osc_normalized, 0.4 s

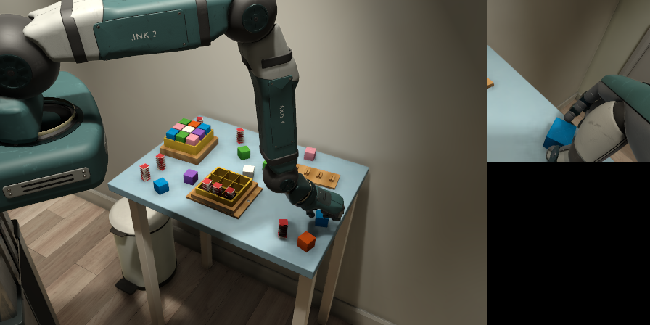R 629 -43 29, 23 32 -92, 82 -58 0, 25, tips 15 19 124, 15 74 126, 6 44 74. Base. Camera 103 -634 743, 36 72 -59, 90 -44 2

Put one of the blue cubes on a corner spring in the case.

[0.000, 0.000, 0.000, 0.000, 0.000, 0.000, 0.68, 0.000, 0.041, 0.000, 0.002, -0.055, -0.006, 0.000, 0.000, 0.000, 0.000, 0.000, 0.000]
